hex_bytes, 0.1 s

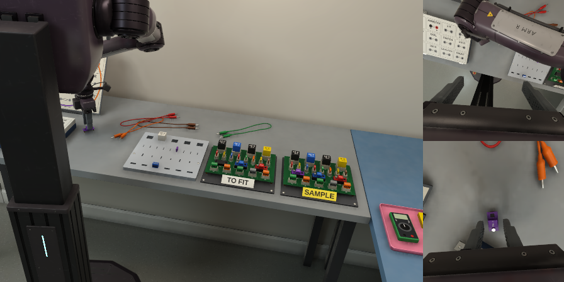R -442 803 1390, 0 100 0, 52 0 -85, 36. L -370 409 1285, 0 100 0, 100 0 0, 110. Base. Camera 824, 3 52 85, 100 -6 0

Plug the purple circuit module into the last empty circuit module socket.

8017FA833800800800AD0800800800800800800000800800800
